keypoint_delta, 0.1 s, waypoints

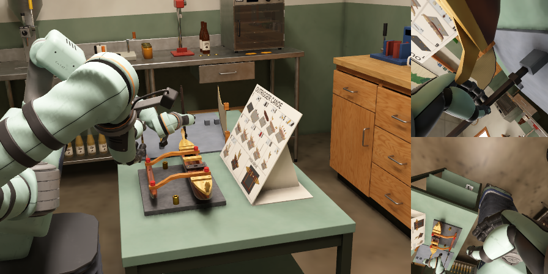R -123 244 732, 16 15 98, -27 96 -11, 20, tips 13 23 105, 20 56 106, 5 56 105. L -104 486 1667, -20 11 97, -98 -1 -20, 5, tips 13 -30 104, 20 -48 105, 5 -47 105. Base. Camera 626, -1 32 95, 100 5 0

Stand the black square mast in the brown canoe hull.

R500500499500505500502496501t500501500i500500500m500499500 L500481500504499502496499500t501488496i499504498m500506497 B500499500
